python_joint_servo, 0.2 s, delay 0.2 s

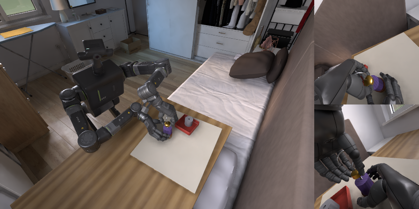R joints 91 15 -85 107 4 -90 157, 623 58 59, 69 60 -41, 68 -73 6, 70, tips 15 4 124, 21 89 126, 4 89 125, -13 89 122, -28 92 108. L joints 124 14 -92 79 71 -99 91, 626 59 120, -1 0 -100, -86 -51 0, 26, tips 16 -25 124, 21 -66 125, 4 -66 125, -12 -61 122, -28 -63 109. Torso joints 129. Base. Camera 995 -364 779, -53 51 -68, 72 70 -4
right.servo_j([1.588, 0.262, -1.484, 1.860, 0.077, -1.566, 2.736])
right.gripper.move(0.070)
right.move_thumb(0.015, 0.004, 0.124)
right.move_index(0.021, 0.089, 0.126)
right.move_middle(0.004, 0.089, 0.125)
right.move_ring(-0.013, 0.089, 0.122)
right.move_little(-0.028, 0.092, 0.108)
left.servo_j([2.164, 0.246, -1.604, 1.384, 1.238, -1.730, 1.593])
left.gripper.move(0.026)
left.move_thumb(0.016, -0.025, 0.124)
left.move_index(0.021, -0.066, 0.125)
left.move_middle(0.004, -0.066, 0.125)
left.move_ring(-0.012, -0.061, 0.122)
left.move_little(-0.028, -0.063, 0.109)
torso.move(0.129)
base.move(0.000, 0.000, 0.000)

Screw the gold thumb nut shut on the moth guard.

right.servo_j([1.591, 0.262, -1.482, 1.862, 0.079, -1.568, 2.735])
right.move_index(0.021, 0.090, 0.126)
right.move_middle(0.004, 0.090, 0.125)
right.move_little(-0.028, 0.092, 0.109)
left.servo_j([2.169, 0.252, -1.623, 1.398, 1.241, -1.708, 1.612])
left.gripper.move(0.011)
left.move_thumb(0.016, -0.042, 0.120)
left.move_index(0.020, -0.054, 0.122)
left.move_middle(0.004, -0.061, 0.123)
torso.move(0.128)
